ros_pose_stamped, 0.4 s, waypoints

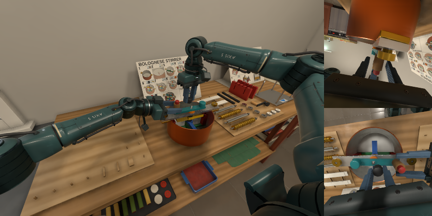R 488 -335 187, -1 0 -100, -11 99 0, 27. L 486 -269 164, -1 -97 -25, 100 -1 0, 46. Base. Head -24 36. Camera 109 -36 478, 74 -33 -59, -41 -91 0
right_pose: {position: {x: 0.4882, y: -0.3345, z: 0.1874}, orientation: {x: 0.057, y: -0.998, z: 0.000, w: 0.003}}
right_gripper: {position: 0.0268}
left_pose: {position: {x: 0.4864, y: -0.2690, z: 0.1636}, orientation: {x: 0.563, y: 0.556, z: -0.434, w: 0.431}}
left_gripper: {position: 0.0458}
base: {forward: 0.0000, left: 0.0000, turn_left: 0.000}
head: {pan: -0.419, tilt: 0.630}

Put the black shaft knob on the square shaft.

right_pose: {position: {x: 0.4881, y: -0.3345, z: 0.1875}, orientation: {x: 0.057, y: -0.998, z: 0.000, w: 0.003}}
right_gripper: {position: 0.0166}
left_pose: {position: {x: 0.4866, y: -0.2692, z: 0.1640}, orientation: {x: 0.562, y: 0.557, z: -0.433, w: 0.431}}
left_gripper: {position: 0.0198}
base: {forward: -0.0001, left: 0.0000, turn_left: 0.000}
head: {pan: -0.421, tilt: 0.630}
